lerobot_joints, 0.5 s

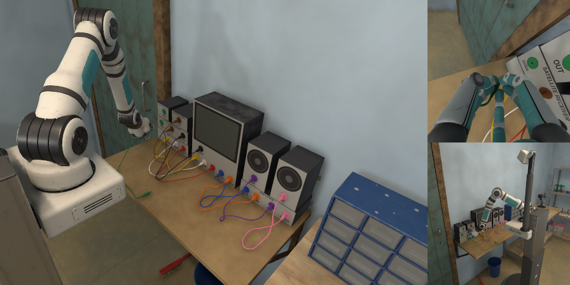R joints -39 52 110 2 -28 107, 561 404 119, 56 44 -70, 41 -88 -22, 16, tips 0 -16 147, 14 -5 147, 9 13 147, -8 14 147, -15 -6 147. Torso joints 894. Base. Camera -96 -623 853, 63 55 -55, 69 -72 7
{"j1.pos": -39.1, "j2.pos": 51.6, "j3.pos": 110.5, "j4.pos": 1.7, "j5.pos": -27.5, "j6.pos": 107.2, "grip.pos": 10, "thumb_x.pos": 0.0, "thumb_y.pos": -15.6, "thumb_z.pos": 146.8, "index_x.pos": 14.3, "index_y.pos": -5.1, "index_z.pos": 146.6, "middle_x.pos": 9.4, "middle_y.pos": 12.6, "middle_z.pos": 146.5, "ring_x.pos": -8.2, "ring_y.pos": 13.9, "ring_z.pos": 146.7, "little_x.pos": -15.0, "little_y.pos": -6.5, "little_z.pos": 147.1, "t1.pos": 894.4, "forward.pos": 0.0, "left.pos": 0.0, "turn_left.pos": 0.0}

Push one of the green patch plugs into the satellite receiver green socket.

{"j1.pos": -45.5, "j2.pos": 53.1, "j3.pos": 103.4, "j4.pos": 48.1, "j5.pos": -26.9, "j6.pos": 83.3, "grip.pos": 8, "thumb_x.pos": 0.0, "thumb_y.pos": -15.3, "thumb_z.pos": 146.4, "index_x.pos": 14.6, "index_y.pos": -5.2, "index_z.pos": 146.8, "middle_x.pos": 9.2, "middle_y.pos": 12.4, "middle_z.pos": 146.4, "ring_x.pos": -12.2, "ring_y.pos": -4.0, "ring_z.pos": 138.8, "little_x.pos": -8.2, "little_y.pos": 11.7, "little_z.pos": 139.1, "t1.pos": 894.4, "forward.pos": 0.2, "left.pos": 0.0, "turn_left.pos": 0.0}
